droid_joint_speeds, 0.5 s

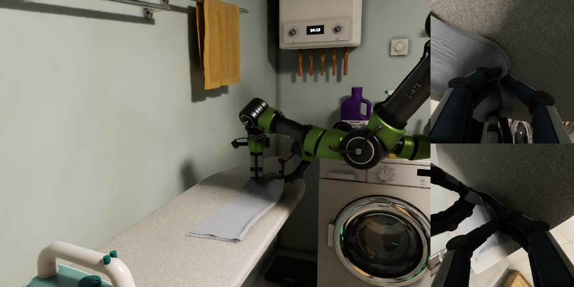R joints -20 -9 110 38 -27 143, 545 4 926, 51 38 -77, -62 -45 -64, 0, tips 0 -9 144, 12 2 146, -12 4 147. L joints -14 28 80 34 -86 123, 631 22 928, 0 0 -100, 26 -97 0, 0, tips 0 6 145, 12 -9 146, -12 -8 146. Torso joints 658. Camera 218 1182 1318, 43 -88 -22, -90 -43 -4

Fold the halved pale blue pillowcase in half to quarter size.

[-0.01, 0.00, 0.00, -0.02, 0.00, 0.02, 1.00, 0.000, 0.000, 0.000, 0.000, 0.000, 0.000, 0.000, 0.000, 0.000, 0.00, 0.00, 0.01, 0.00, -0.01, 0.00, 1.00, 0.000, 0.000, 0.000, 0.000, 0.000, 0.000, 0.000, 0.000, 0.000, 0.000]
